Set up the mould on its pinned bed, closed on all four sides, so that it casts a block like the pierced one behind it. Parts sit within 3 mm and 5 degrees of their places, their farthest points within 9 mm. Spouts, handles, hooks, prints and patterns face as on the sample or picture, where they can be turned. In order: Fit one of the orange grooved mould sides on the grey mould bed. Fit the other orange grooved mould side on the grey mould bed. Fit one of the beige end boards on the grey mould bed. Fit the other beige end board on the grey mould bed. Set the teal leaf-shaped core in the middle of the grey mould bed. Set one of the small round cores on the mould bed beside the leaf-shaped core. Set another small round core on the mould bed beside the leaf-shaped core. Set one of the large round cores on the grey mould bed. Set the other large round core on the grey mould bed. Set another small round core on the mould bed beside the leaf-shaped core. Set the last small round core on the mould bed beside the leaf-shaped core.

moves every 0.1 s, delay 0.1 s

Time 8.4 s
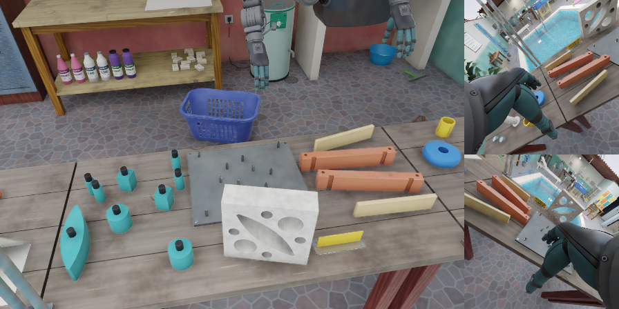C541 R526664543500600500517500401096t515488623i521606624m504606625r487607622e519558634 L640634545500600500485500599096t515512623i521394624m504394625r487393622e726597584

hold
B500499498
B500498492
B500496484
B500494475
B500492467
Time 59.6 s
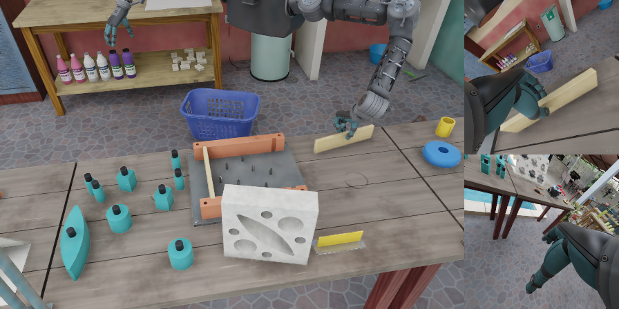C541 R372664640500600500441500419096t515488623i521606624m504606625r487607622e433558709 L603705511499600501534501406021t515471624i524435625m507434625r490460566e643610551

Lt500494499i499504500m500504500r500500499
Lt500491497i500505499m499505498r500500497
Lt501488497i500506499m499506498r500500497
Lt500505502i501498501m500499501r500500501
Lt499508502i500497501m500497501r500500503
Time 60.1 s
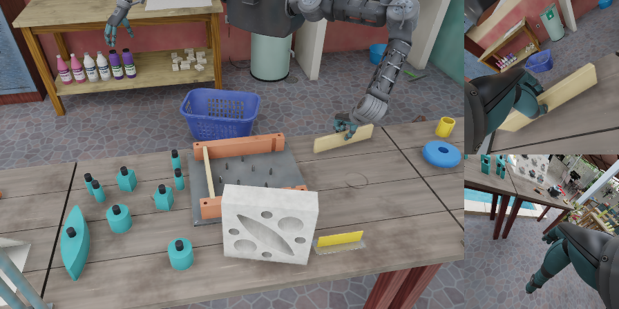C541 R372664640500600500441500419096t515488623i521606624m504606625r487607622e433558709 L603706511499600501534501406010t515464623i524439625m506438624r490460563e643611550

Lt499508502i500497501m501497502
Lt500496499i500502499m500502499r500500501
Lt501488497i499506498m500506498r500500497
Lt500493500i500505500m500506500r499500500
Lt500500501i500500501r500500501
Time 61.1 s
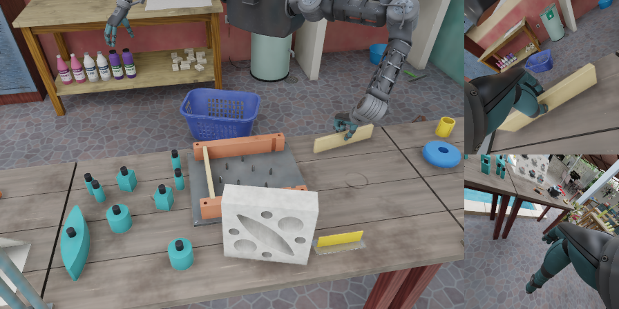C541 R372664640500600500441500419096t515488623i521606624m504606625r487607622e433558709 L603706511499600501534501406009t515463623i523439625m507439625r490460563e643611550

Lr500500497
Li499506498
Lr500499497
hold
hold
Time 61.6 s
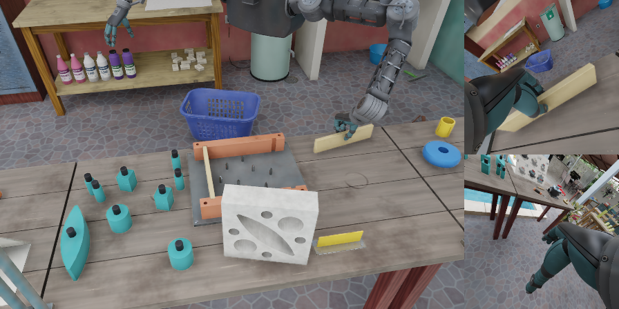C541 R372664640500600500441500419096t515488623i521606624m504606625r487607622e433558709 L603706511499600501534501406009t515464624i523439625m506440624r490459559e643611550

Lm500506498r500499498
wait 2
L500494500r500499498
L500486500
L500474500
L499464499500499500500
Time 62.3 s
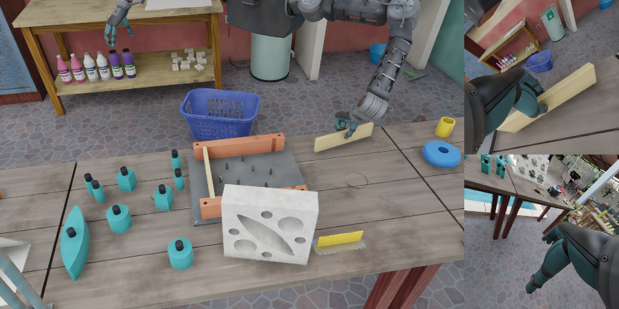C541 R372664640500600500441500419096t515488623i521606624m504606625r487607622e433558709 L603702511499600501534501406009t515464624i523439625m506440625r490457555e644608552

L495458495500496500500
L488459491501493500500
L481471487501489500500
L477486484500484500500
L475494483500482500500
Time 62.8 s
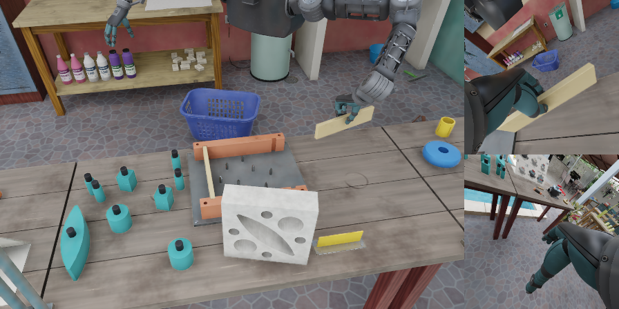C541 R372664640500600500441500419096t515488623i521606624m504606625r487607622e433558709 L597684507500600501547501412009t515464624i523439625m506440625r490457555e645606554

L475495483500482500500
L475495483500483500500
L475495482500483501500
L475497482500482501500
L475497483499482500500
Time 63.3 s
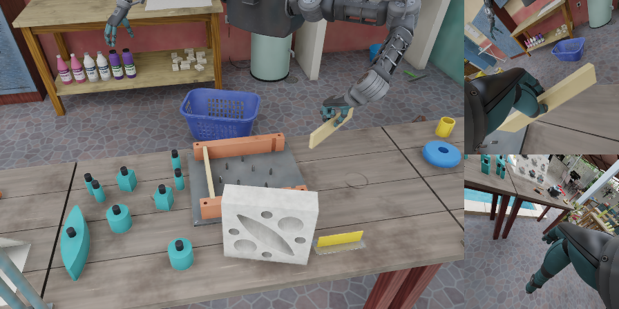C541 R372664640500600500441500419096t515488623i521606624m504606625r487607622e433558709 L583681498499600501573502432009t515464624i523439625m506440625r490457555e642610549

L475498483499482500500
L475499483499483500500
L475499483500483500500
L475499482500482501500
L475499482499482501500
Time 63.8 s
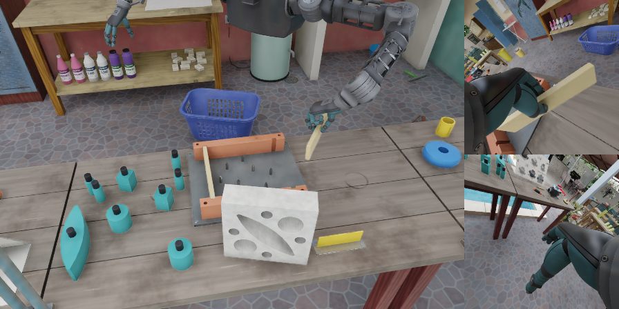C541 R372664640500600500441500419096t515488623i521606624m504606625r487607622e433558709 L569681489499600501591501460009t515464624i523439625m506440625r490457555e639614545

L476499483499483500500
L475499484500483500500
L475500483500482501500
L475500483499482501500t500489497i500505499m500507497
L474500482499483500500
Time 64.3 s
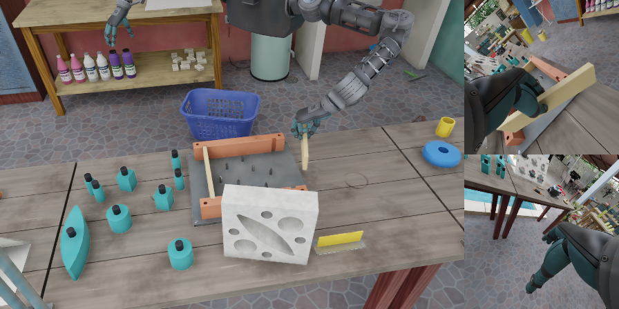C541 R372664640500600500441500419096t515488623i521606624m504606625r487607622e433558709 L556681479498600501600502492009t515464624i523439625m506440625r490457555e635619541

L471501480499485500500
L469504479499488500500
L475510483500493500500
L485515490
L494511496
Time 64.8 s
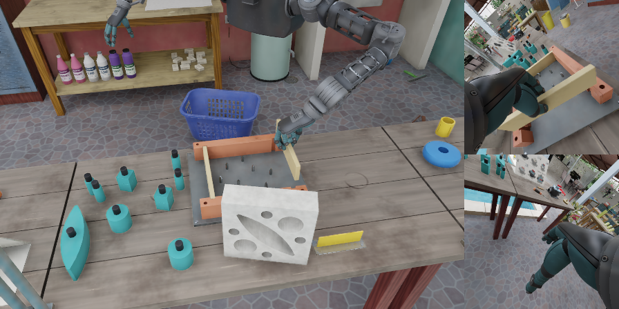C541 R372664640500600500441500419096t515488623i521606624m504606625r487607622e433558709 L541684470499600500599501513009t515464624i524440625m506440625r490457555e626627534

L499504499499500500500
hold
hold
L500501500501499501500
L500503499502499502500
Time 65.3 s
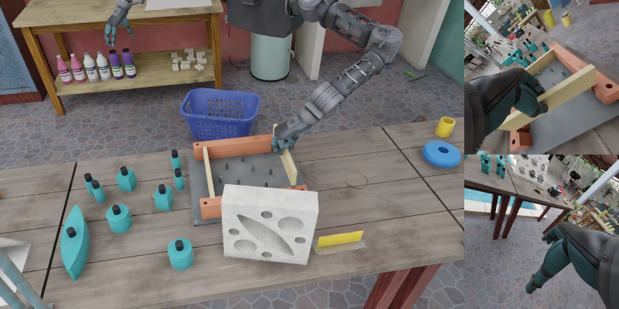C541 R372664640500600500441500419096t515488623i521606624m504606625r487607622e433558709 L541686469499600499599501513009t515464624i524440625m506440625r490457555e626628534

L501504499
L500504500
L500506500
L500508500
L500505500
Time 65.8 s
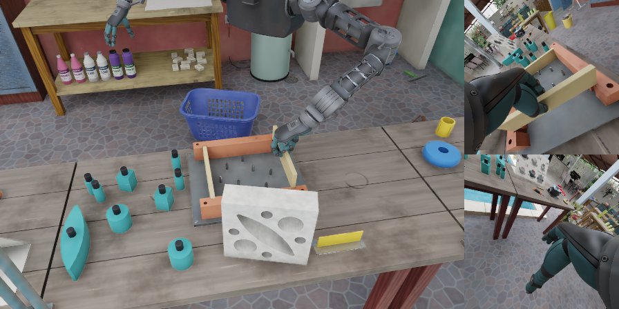C541 R372664640500600500441500419096t515488623i521606624m504606625r487607622e433558709 L541689469497600501599503514009t515464624i524440625m506440625r490457555e626629534

L500502500
hold
Lt501488496i499504499
L500501500
L500507500
L499513501499500499500
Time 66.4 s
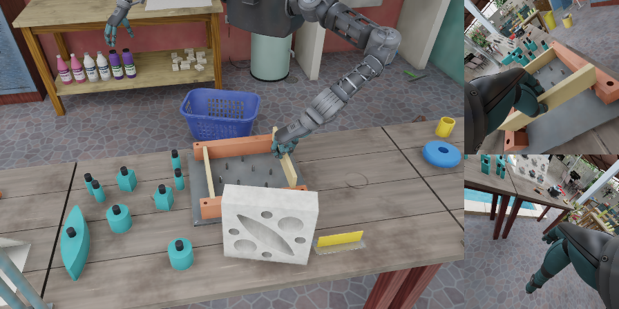C541 R372664640500600500441500419096t515488623i521606624m504606625r487607622e433558709 L541691469497600501599503514009t515464624i523440625m506440625r490457555e625629534

L499517501e499502500
L500518500499500500500e498502499
L500517500e498503499
L500517500
L500515500
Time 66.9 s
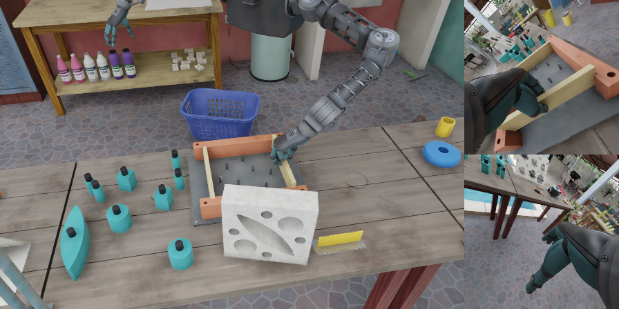C541 R372664640500600500441500419096t515488623i521606624m504606625r487607622e433558709 L540699469498600500599502514009t515464624i523439625m506440625r490457555e624631533

L500511500
L500506500
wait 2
Lt500494498i500502499m500504498
L500500500t500499500i500500501m500501500
Lt500502500i500498500m500498500
Lt500504500i500496500m500496500
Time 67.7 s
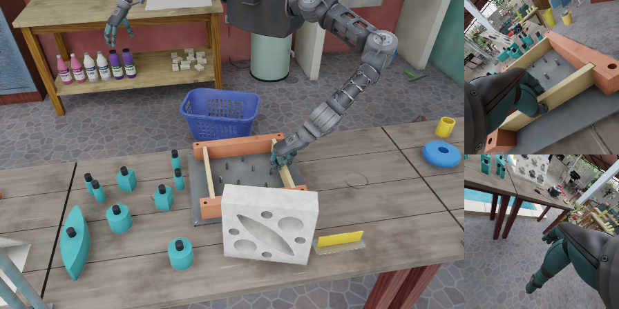C541 R372664640500600500441500419096t515488623i521606624m504606625r487607622e433558709 L540703469497600500599503514011t515465624i524439626m507439625r490457555e624632533

Lt500507500i500494499m500494500r500501503
Lt500507500i500496500r500502506
Lt500504500m500498500r500502508
L500498500r500502506
L499487500r500501505
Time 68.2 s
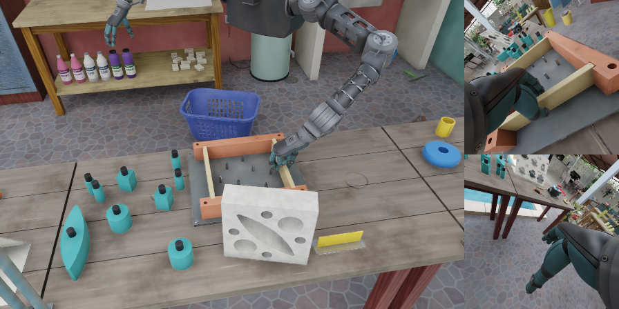C541 R372664640500600500441500419096t515488623i521606624m504606625r487607622e433558709 L541703469498600500599502514023t515472624i523434625m507434625r490460563e624632533

L499474500r500500503
L500462500
L501456500
L501461500
L500472500
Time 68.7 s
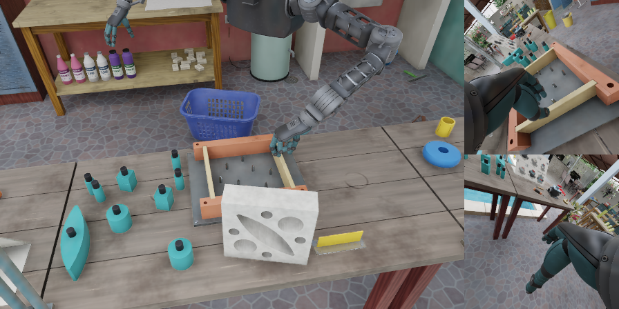C541 R372664640500600500441500419096t515488623i521606624m504606625r487607622e433558709 L541684469498600499599502514023t515472624i523434625m507434625r490460566e627627534

L500485500
hold
L500500500
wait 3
B501499499
B505495498
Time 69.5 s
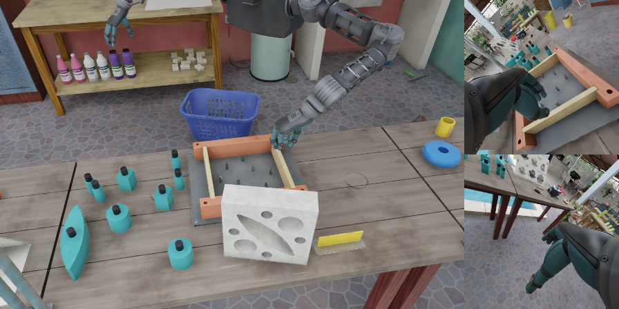C541 R372664640500600500441500419096t515488623i521606624m504606625r487607622e433558709 L541680469498600500599502514023t515472624i523434625m507434625r490460566e627626534

B511490497
B518483496
B524477494
B529472493
B533468492
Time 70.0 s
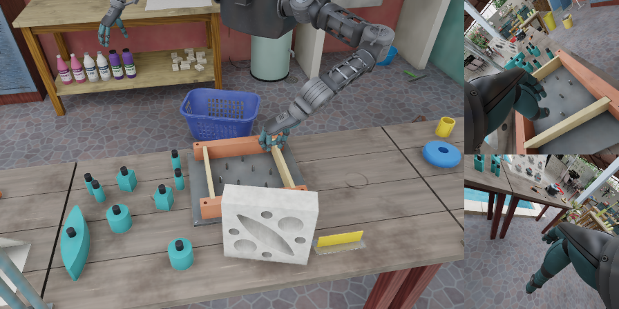C541 R360664641500600500440500420096t515488623i521606624m504606625r487607622e420558709 L526681467498600500599502513023t515472624i523434625m507434625r490460566e611626530

B538464491
B543461489
B546458488
B549456488
B551455488
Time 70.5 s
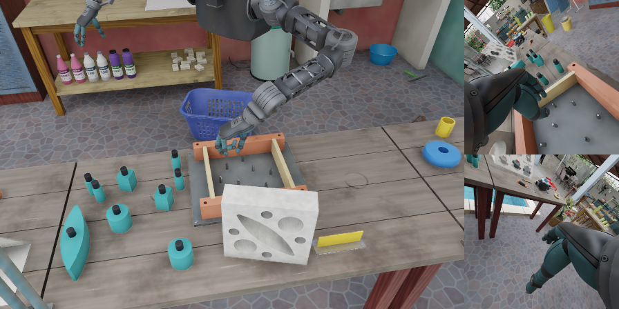C541 R330664642500600500437500422096t515488623i521606624m504606625r487607622e391558707 L489680462498600500600502509023t515472624i523434625m507434625r490460566e574626521

B553454487
B554454487
B554455487
B553456488
B551458488
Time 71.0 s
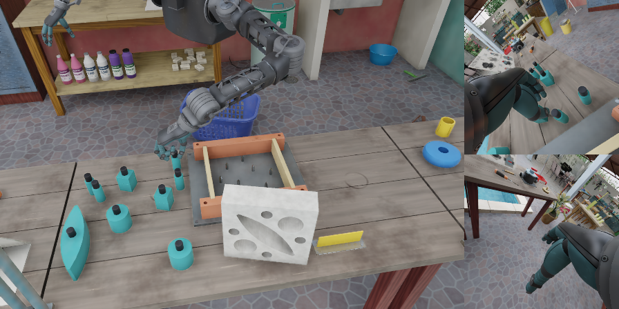C541 R293664644500600500433500426096t515488623i521606624m504606625r487607622e357558706 L442680456498600500600502504023t515472624i523434625m507434625r490460566e531626511

B549461489
B547465489
B543468490
B538471491
B532476493
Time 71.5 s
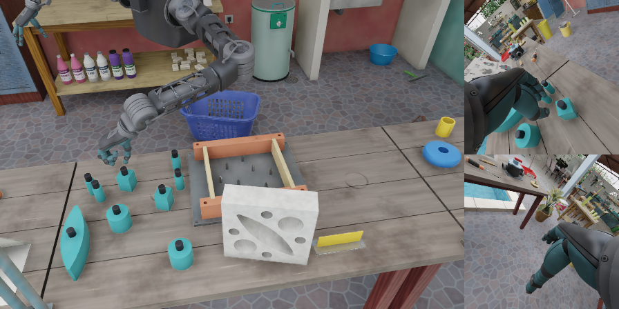C541 R261664645500600500430500428096t515488623i521606624m504606625r487607622e330558705 L403680451498600500600502500023t515472624i523434625m507434625r490460566e496626503

B527481494
B521485495
B514489497
B507495499
hold
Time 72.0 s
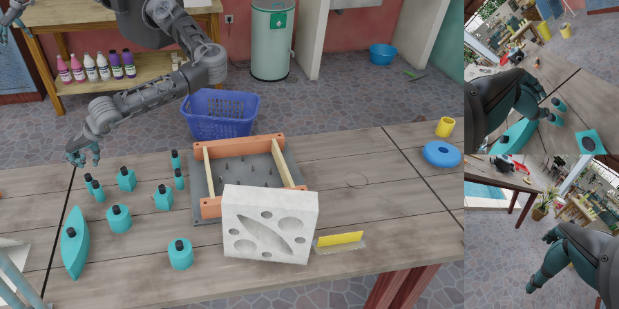C541 R247664646500600500429500430096t515488623i521606624m504606625r487607622e319558704 L385681450498600500600502498023t515472624i523434625m507434625r490460566e481626500

hold
hold
hold
hold
hold
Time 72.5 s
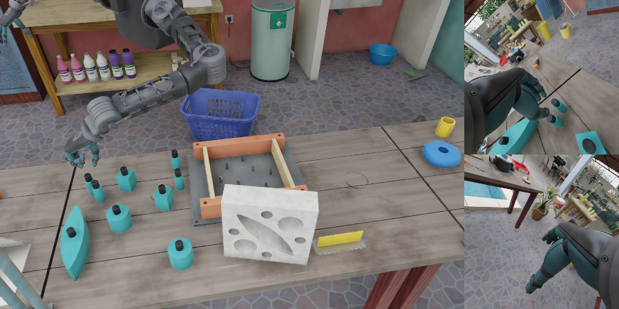C541 R248664646500600500429500430096t515488623i521606624m504606625r487607622e319558704 L386680450498600500600502498023t515472624i523434625m507434625r490460566e482626500

hold
hold
L500501490499499500500t500513500i500488500m500487500
L500502478498498501500t500525500i500476500m500475500
L500503466496496502500t500529500i500472500m500473501
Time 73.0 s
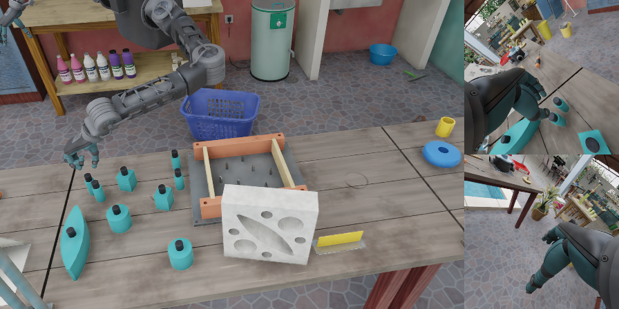C541 R248664646500600500429500430096t515488623i521606624m504606625r487607622e319558704 L386681445497600499600503499044t515482624i524423626m507423625r490460566e480627499

L500504458494494503500m500480500
L500504454492493504500
L500505452492492503500
L500505452492492503500i500499500
L499504452491492503500
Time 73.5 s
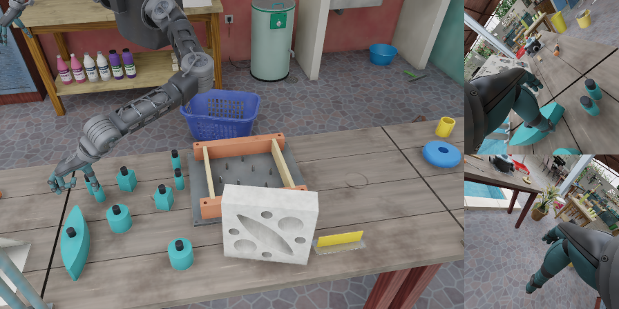C541 R247664646500600500429500430096t515488623i521606624m504606625r487607622e319558704 L385683420492599486599510512084t515503624i524404626m507403625r490460566e469632496

L499505454491493503500
L500506457492493502500
L500506466494495501500
L499506476
L500504487498499500500
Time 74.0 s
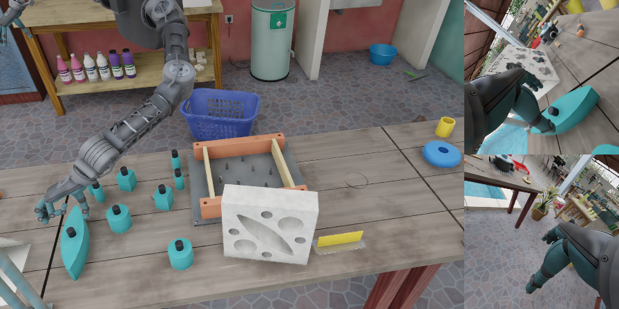C541 R247664646500600500429500430096t515488623i521606624m504606625r487607622e319558704 L385686399490596474597515520085t515503624i524403626m507403625r490460566e454636493

L500501496
hold
hold
L500509500t500494500i500504500m500505500
L500518500
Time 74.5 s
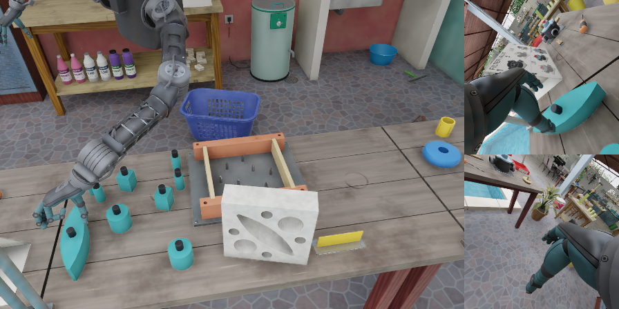C541 R247664646500600500429500430096t515488623i521606624m504606625r487607622e319558704 L385688398490596473597516520083t515502624i524404626m507404625r490460566e453637493

L500523501t500494500i500504500m500505500
L500525501t500495500i500504500m500505500
L500525500i500504500m500505500
L500525500i500504500
L500523501t500496500i500501500
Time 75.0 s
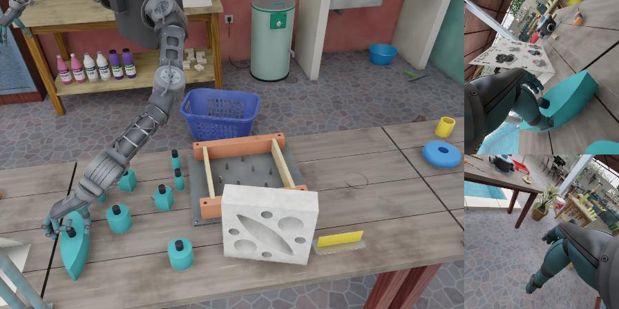C541 R247664646500600500429500430096t515488623i521606624m504606625r487607622e319558704 L385701398490596473597516520068t515494624i523411626m507412625r490460566e447642494

L499519501t500491500i500503500m500503500r500500498
L500511500t500500501i500501500m499500500r500500501
Lt500502500r500500501
Lt500504500m500499500
Lt500502500
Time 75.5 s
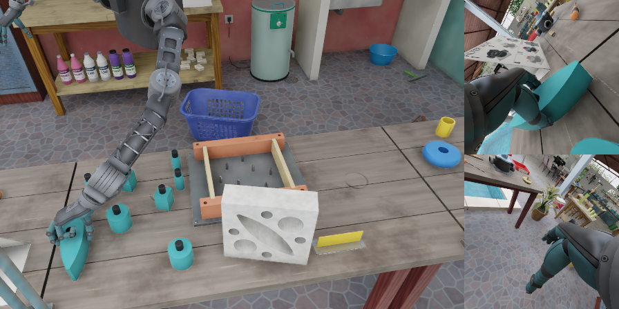C541 R248664646500600500429500430096t515488623i521606624m504606625r487607622e319558704 L385706398490596473597516520066t515494625i523413626m506413625r490460566e444644494

hold
hold
Lt500499500
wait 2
Lt500497500i500504500m500505500
Lt500497500
Lt500497500i500504500m500505500
Lt500501500i500505500m500505500
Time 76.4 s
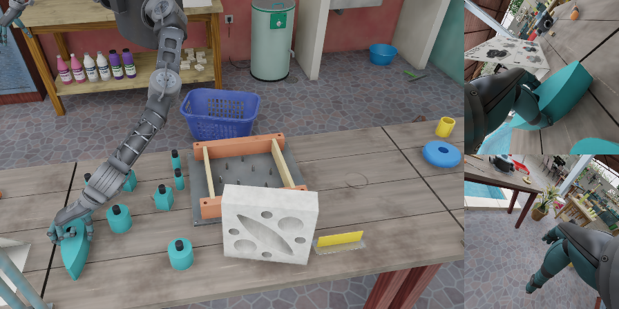C541 R248664646500600500429500430096t515488623i521606624m504606625r487607622e319558704 L385706398490596473597516520060t515492625i523417626m506418625r490460566e445644494

Li500505500m500501500
Li500505500
Lt500494500i500501500m500502500r500500499
Lt501483499i500505500m500507499r500500497
Lt502474497i499510499m500512498
Lt502473496i499512498m500512497r500500497
Lt502472496i499514498m499515497r500500497
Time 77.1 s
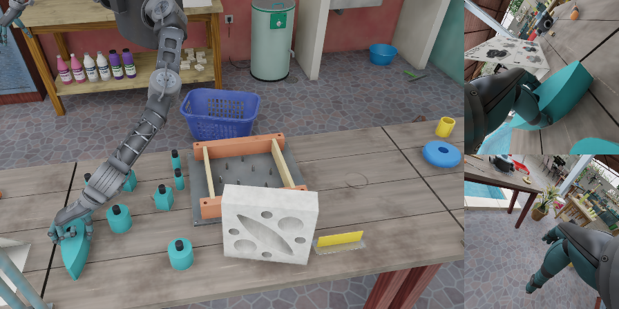C541 R248664646500600500429500430096t515488623i521606624m504606625r487607622e319558704 L385706398490596473597516520056t515490625i524419626m507419625r490460563e444644494

Li499515498
Lr500500497
Lr500499497
L501500500
Li499514498r500499497
